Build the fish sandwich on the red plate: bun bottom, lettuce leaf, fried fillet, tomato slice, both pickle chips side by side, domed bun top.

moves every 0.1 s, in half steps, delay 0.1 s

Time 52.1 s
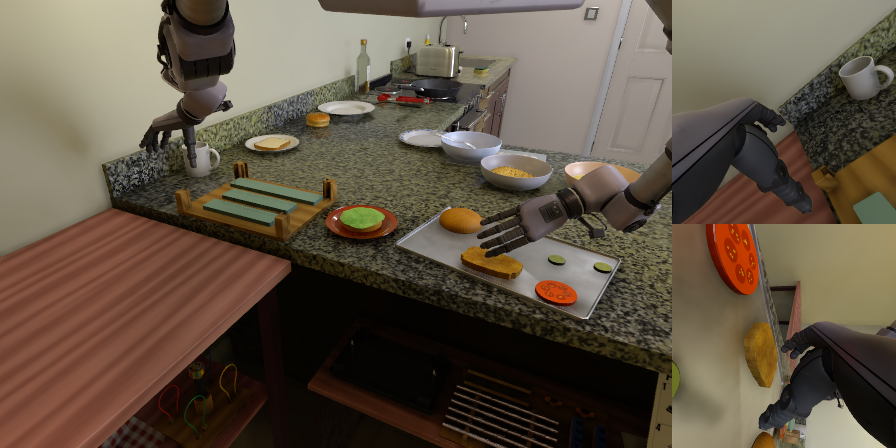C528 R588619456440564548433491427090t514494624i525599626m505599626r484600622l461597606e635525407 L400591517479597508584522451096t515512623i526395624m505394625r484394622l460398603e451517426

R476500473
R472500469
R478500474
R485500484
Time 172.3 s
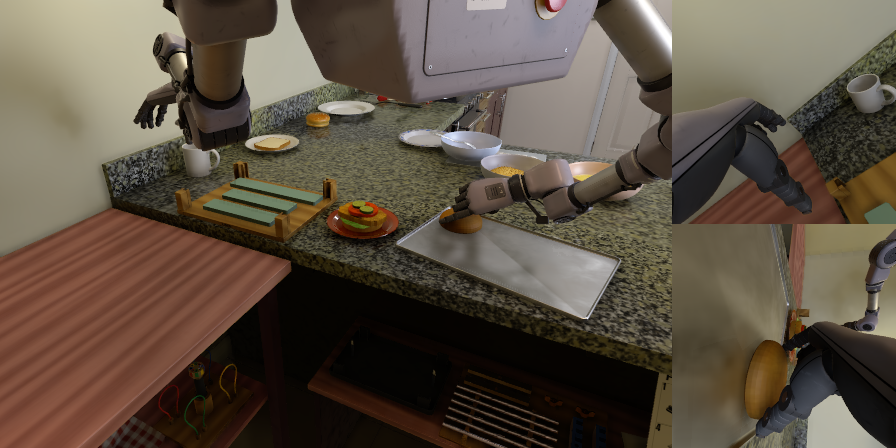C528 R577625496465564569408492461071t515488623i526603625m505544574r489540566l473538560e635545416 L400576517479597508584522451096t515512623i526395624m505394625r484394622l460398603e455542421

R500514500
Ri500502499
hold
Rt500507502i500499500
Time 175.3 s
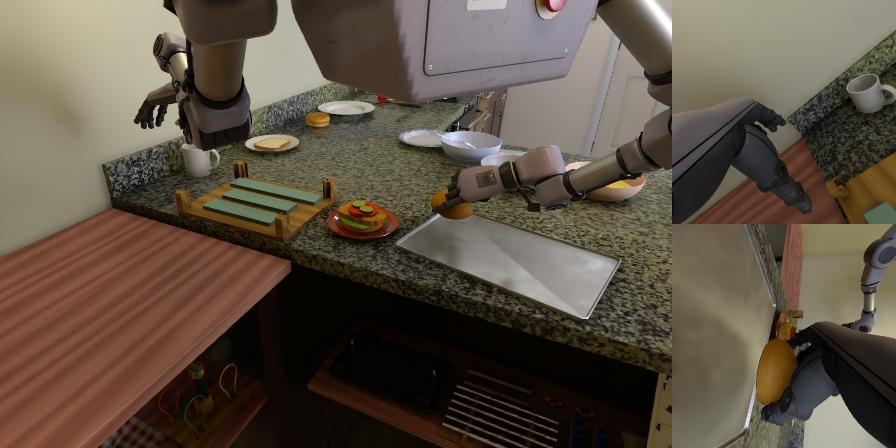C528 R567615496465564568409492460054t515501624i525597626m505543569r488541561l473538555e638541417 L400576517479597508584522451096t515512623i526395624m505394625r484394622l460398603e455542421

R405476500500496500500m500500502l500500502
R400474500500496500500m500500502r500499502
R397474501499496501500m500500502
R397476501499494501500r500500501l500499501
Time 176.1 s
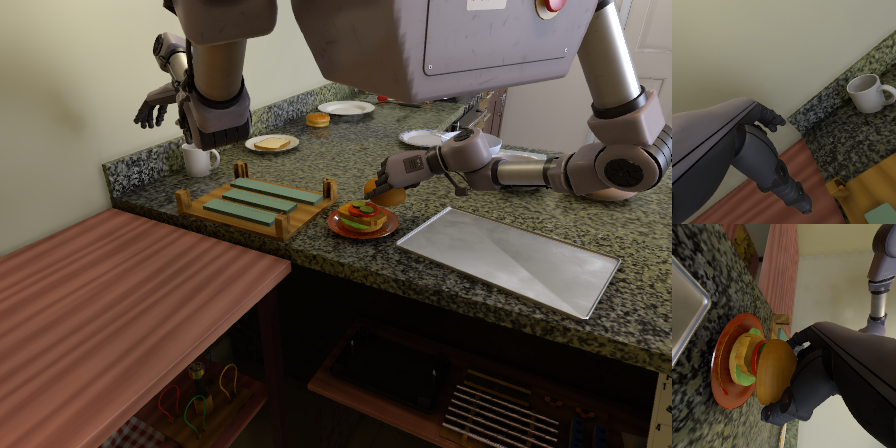C528 R525607496462564567410492456054t515501624i525597626m505543573r489540564l473537558e614561418 L400576517479597508584522451096t515512623i526395624m505394625r484394622l460398603e455542421

R441524500
R466530499500496500500
R486528498t500501500i500499500r500500501
R500516500t500497500i500502500
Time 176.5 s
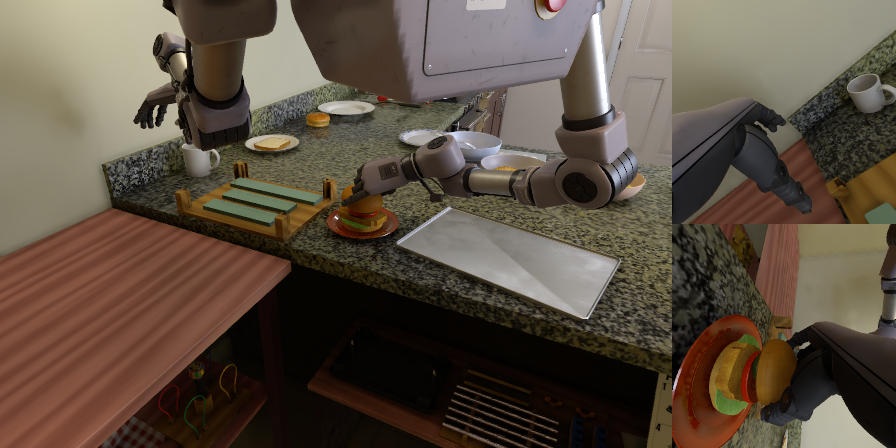C528 R516612496461564566411492455054t515501624i525597626m505543573r489540564l473538558e603566417 L400576517479597508584522451096t515512623i526395624m505394625r484394622l460398603e455542421

Rt500491500i501505500m500500501r500500501l500500501
Rt500488499i501507499m500500502r500500501
R500500500t500491499i500505499
hold
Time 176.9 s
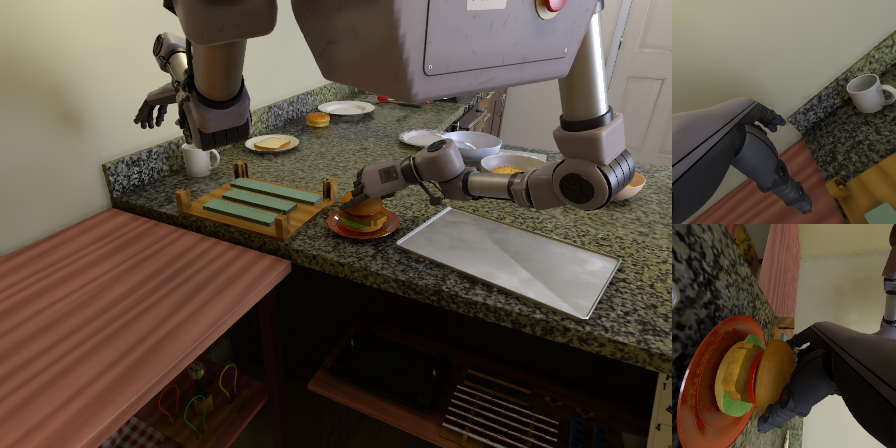C528 R516613496460564566411492454069t515489623i526604625m505543574r489540566l473538559e603566417 L400576517479597508584522451096t515512623i526395624m505394625r484394622l460398603e455542421

hold
hold
hold
hold
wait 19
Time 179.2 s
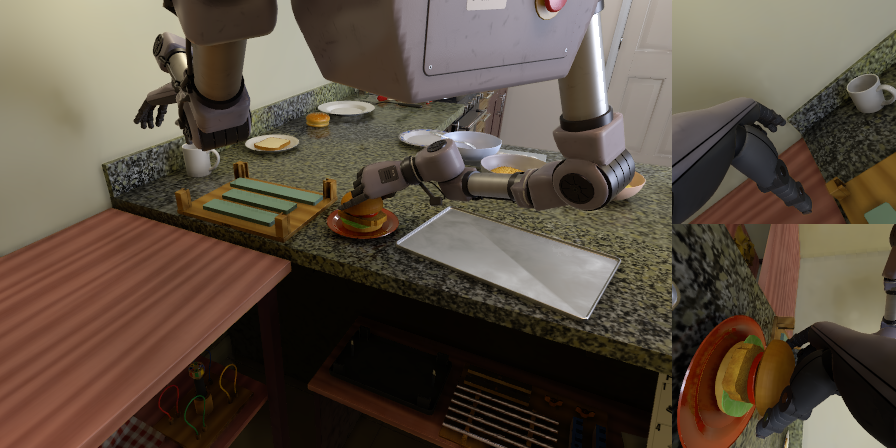C528 R516613496460564566411492454072t515488623i526605624m505543575r489540566l473538559e603566417 L400576517479597508584522451096t515512623i526395624m505394625r484394622l460398603e455542421

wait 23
R500488500
R501472499
R508456488
R516446474
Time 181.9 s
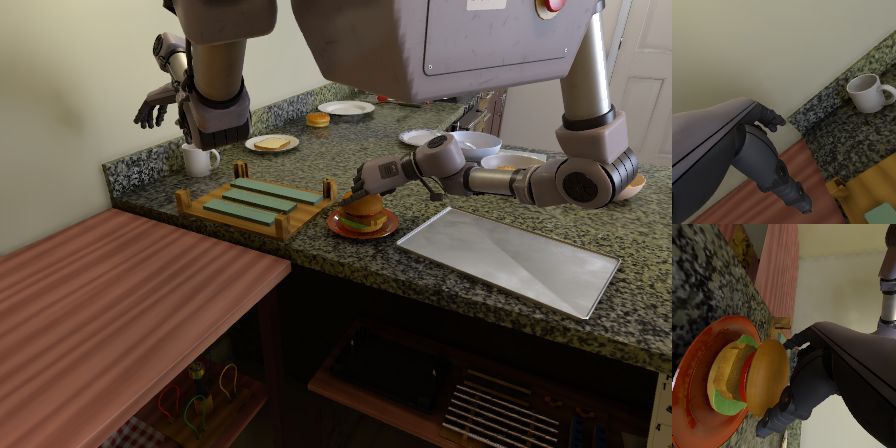C528 R517608495460564566411492455072t515488623i526605624m505543575r489540566l473538559e606565417 L400576517479597508584522451096t515512623i526395624m505394625r484394622l460398603e455542421

R527450449
R535458432
R538470426
R535480432
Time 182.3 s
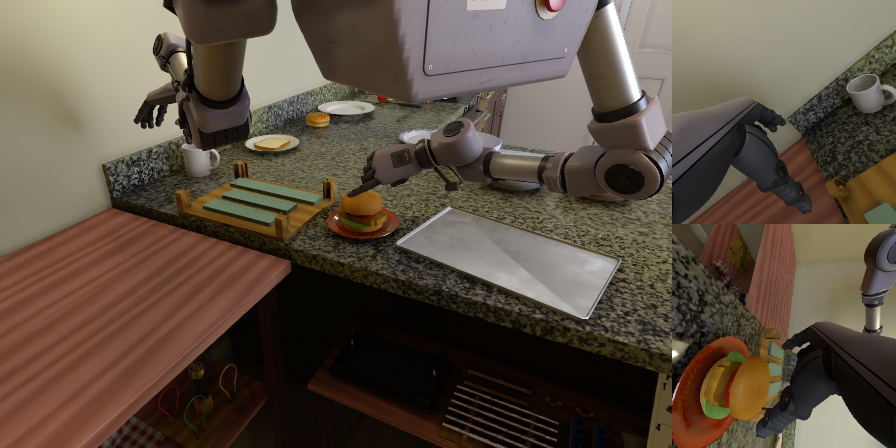C528 R524599482461564566411492455072t515488623i526605624m505543575r489540566l473538559e620557410 L400576517479597508584522451096t515512623i526395624m505394625r484394622l460398603e455542421

R526488448
R518492462
R509496481
hold
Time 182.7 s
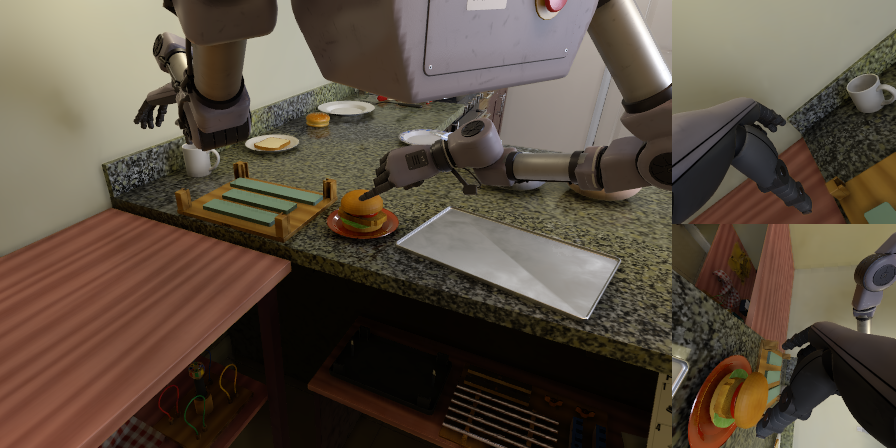C528 R528597474460564566411492455072t515488623i526605624m505543575r489540566l473538559e625552404 L400576517479597508584522451096t515512623i526395624m505394625r484394622l460398603e455542421

hold
hold
hold
hold
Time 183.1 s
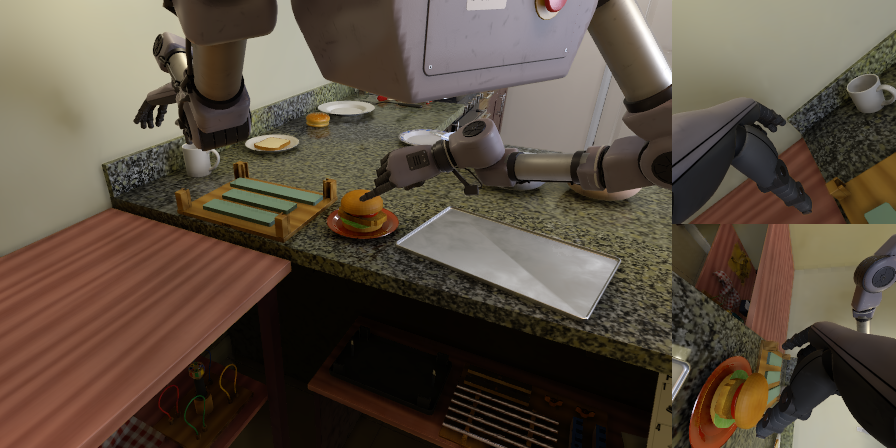C528 R528597474460564566411492454072t515488623i526605624m505543575r489540566l473538559e625552404 L400576517479597508584522451096t515512623i526395624m505394625r484394622l460398603e455542421

hold
hold
hold
hold
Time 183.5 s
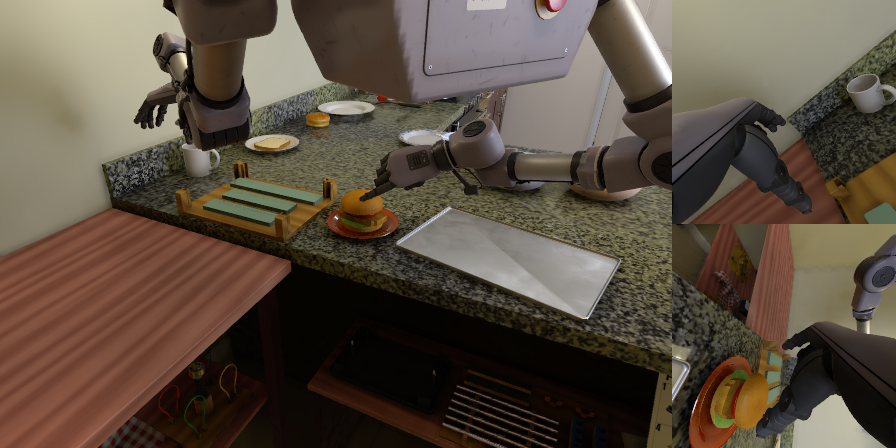C528 R528597474460564566411492454072t515488623i526605624m505543575r489540566l473538559e625552404 L400576517479597508584522451096t515512623i526395624m505394625r484394622l460398603e455542421

done
